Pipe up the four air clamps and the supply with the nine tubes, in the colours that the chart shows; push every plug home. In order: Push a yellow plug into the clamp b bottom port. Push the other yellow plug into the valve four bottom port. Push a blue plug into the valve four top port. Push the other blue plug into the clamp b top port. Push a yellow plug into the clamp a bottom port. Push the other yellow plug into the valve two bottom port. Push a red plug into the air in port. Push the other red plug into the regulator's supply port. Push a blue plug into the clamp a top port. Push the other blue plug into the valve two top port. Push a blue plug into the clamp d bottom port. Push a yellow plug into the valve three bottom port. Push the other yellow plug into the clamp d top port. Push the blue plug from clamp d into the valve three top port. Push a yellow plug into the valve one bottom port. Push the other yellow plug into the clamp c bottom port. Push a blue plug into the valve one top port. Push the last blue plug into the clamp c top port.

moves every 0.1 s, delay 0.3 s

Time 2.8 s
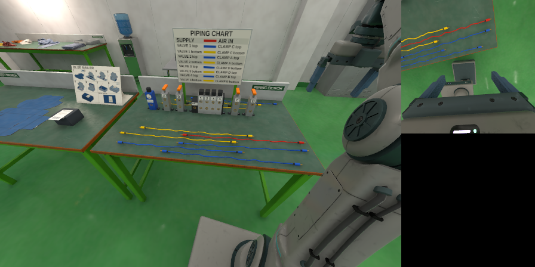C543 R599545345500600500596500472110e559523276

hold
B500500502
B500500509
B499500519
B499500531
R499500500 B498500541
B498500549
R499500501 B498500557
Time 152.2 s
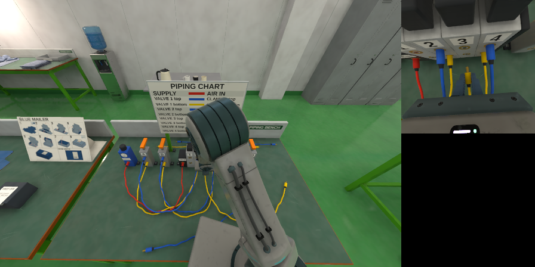C543 R505674357500593536600500498014e501541296

hold
hold
hold
R499500502
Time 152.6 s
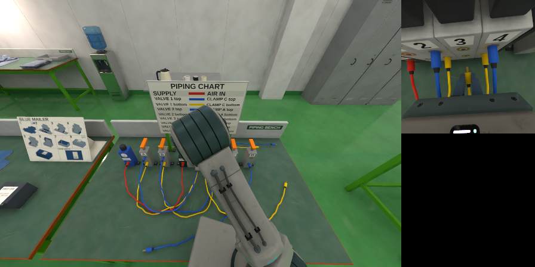C543 R505675358500593537600500498014e498543296

R500500505
R500499507
R500499507
R499499506
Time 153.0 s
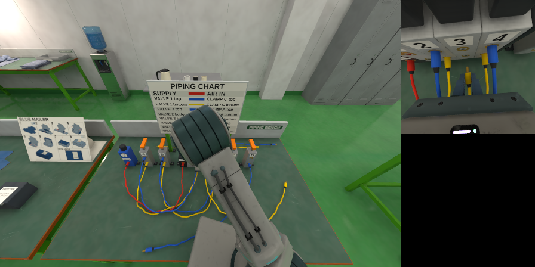C543 R505675359500593537600500498014e498543297

R500500506
R500500506
R500500506
R500500506
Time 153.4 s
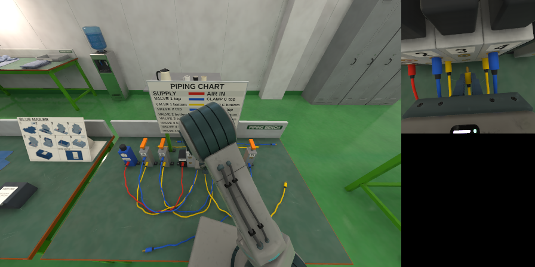C543 R505675361500593537600500498014e502543300

R500501506
R500502506
R501501506
R500500506
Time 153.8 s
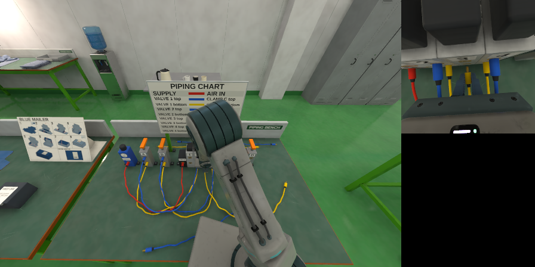C543 R505675364500593537600500498014e505543302

R500499506
R500499507
R500499508
R500499509
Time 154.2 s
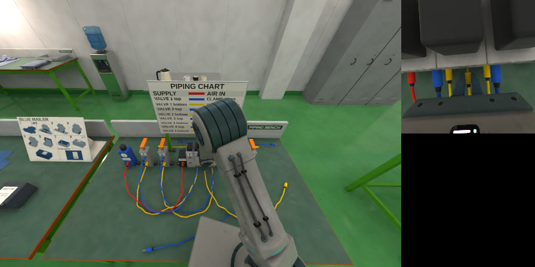C543 R505676366501593536600500498014e509543305

R500499509
R500499511e501502503
R500499513e499503503
R499499514e501503504
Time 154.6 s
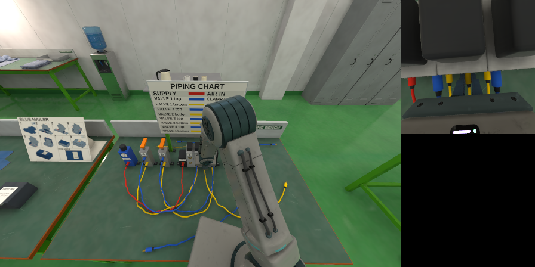C543 R505676368501593536600500498014e515543309

R500500501500500500500
hold
hold
R500500501501500500500
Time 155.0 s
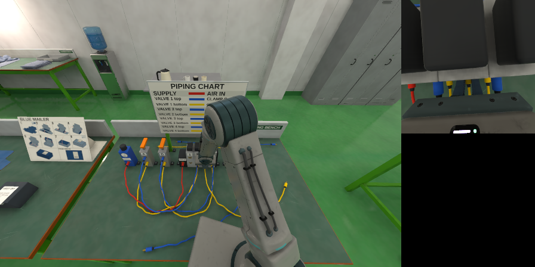C543 R505676369501593536600500498014e515543309

hold
hold
R500499501501500500519
R500498500
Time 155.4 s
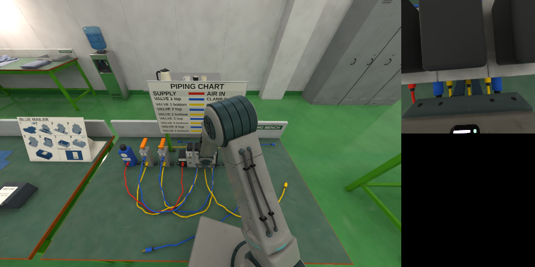C543 R505676368501593536600500498014e512543307

R500491498
R501483495
R501470491
R501460486
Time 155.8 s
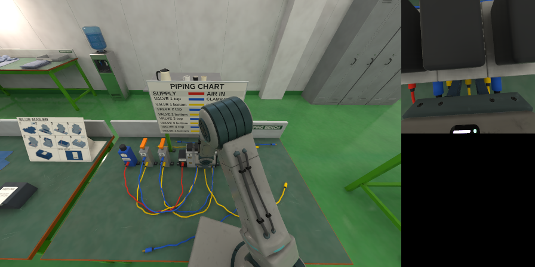C543 R505675368501593537600500498033e512543306

R507457478500502500500
R517461471500504500500
R529469463500507500500
R539476460500509500500
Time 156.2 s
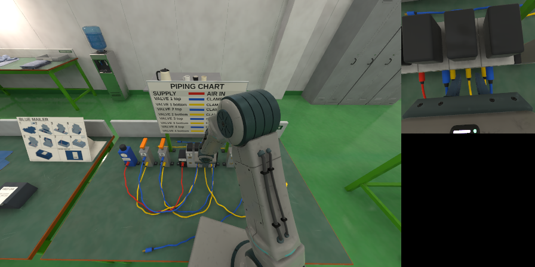C543 R505663364501593537600500498033e526533298

R550486466500511500500
R557493477500511500500
R564500489499512500500
R568503495499513500500
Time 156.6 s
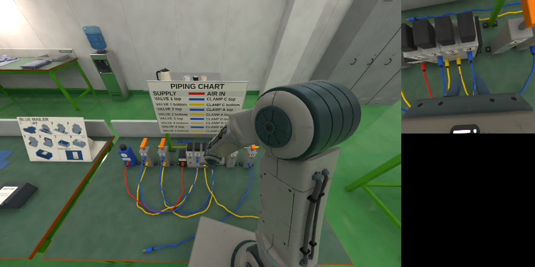C543 R517651350504593538599500488033e535523280

R570504498499513500500
R570504500500513500500
R570503500500513499500
R570503500500513499500
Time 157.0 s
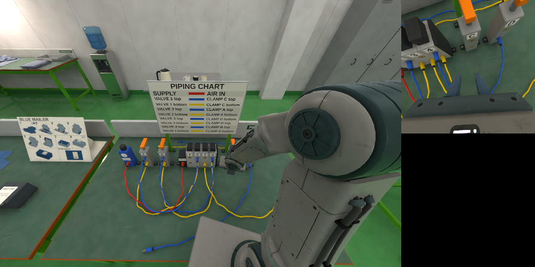C543 R543651345510593536596501471033e542522277

R570503500499512500500
R571504500500512500500
R571504500500513500500
R569505499500513499500
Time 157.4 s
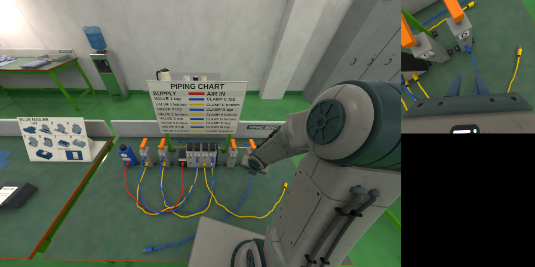C543 R571652344517593533589500455033e552524280

R566509499501513499500
R563515499502512498500
R557521499502511498500
R550524500502510497500
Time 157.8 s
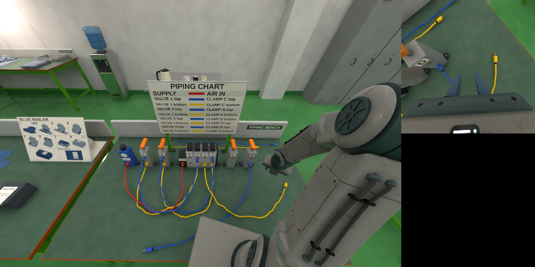C543 R598655344522593529580500440033e567527284

R539521500502508497500
R527514500502505497500
R513506500
R505502500501501499500
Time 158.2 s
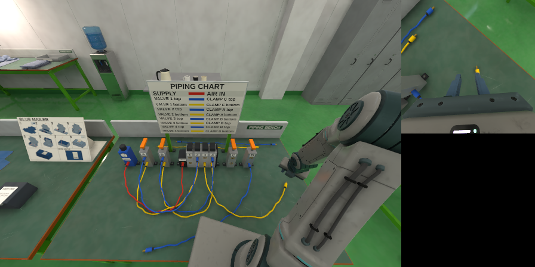C543 R620663343528592528571500429033e574535294

hold
hold
hold
R497509495500497500500
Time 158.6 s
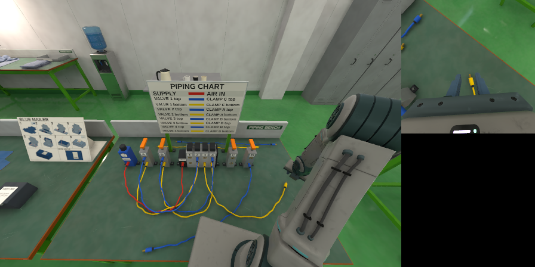C543 R625666343531591529568500427033e575537297

R494520490500492500497
R491532486500488500500e503518524
R492538487500488500500e504524530
R495536491500491500500e505526531
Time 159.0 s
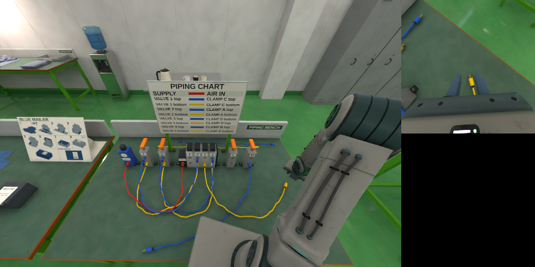C543 R625668342530591530570500429032e575538299

R499529497e505524525
R501518501e503516516
R501512501e502511510
R501506501e501506506
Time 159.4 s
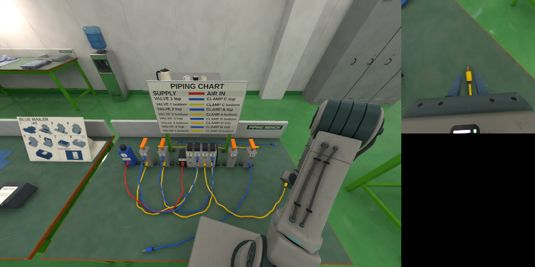C543 R622682338526591534580500440030e577548310

R501505501e501505505
R500503501e501503502
Re501501501
hold
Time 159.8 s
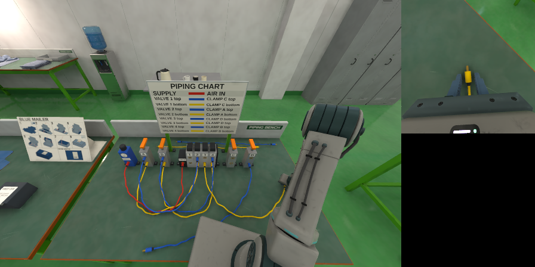C543 R623686339526591534580500440030e578551313

R500502500500500501471
hold
hold
hold
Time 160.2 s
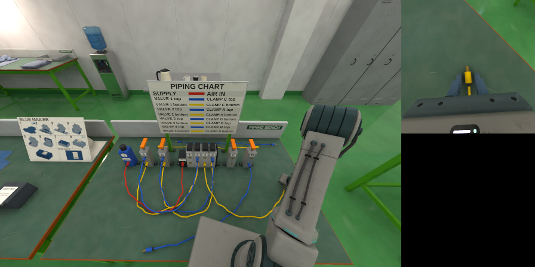C543 R623687339526590534580500440030e578551314

hold
R499502502
hold
hold
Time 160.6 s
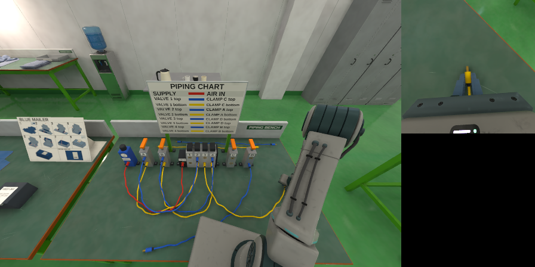C543 R623687339526591534580500439014e578551313

R496491501500498500500
R492479500500496500500
R486460499500493500500
R478449498500490501500
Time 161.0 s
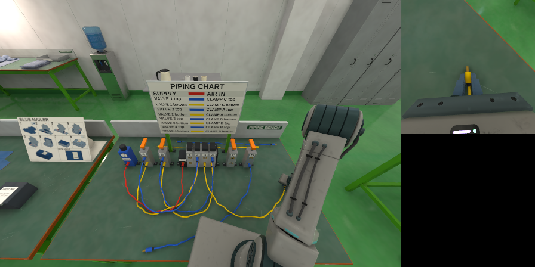C543 R622686339525591534580500440013e578550312

R466446497500485500500e485456440
R456452496500482500500e483462441
R453464497500482500500
R458473498500483500500
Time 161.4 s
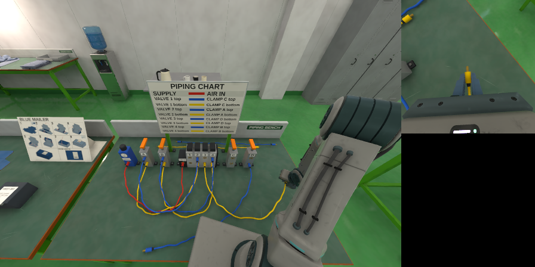C543 R614668338521591537587500451013e573535294

R460479498500484501500e485486470
R456484506500484501500e478490485
R449490516499483501500
R451500529499485501500
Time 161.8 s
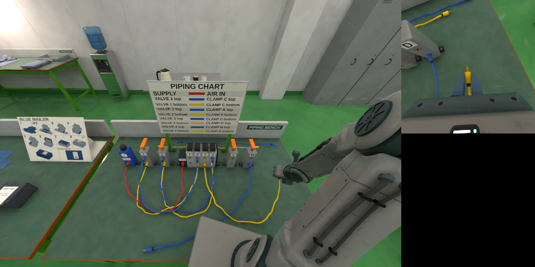C543 R597655337512590541596499473013e567525277

R458508538500488501500
R471514537500492501500
R484515530500495500500e523514523
R493515522e515513522
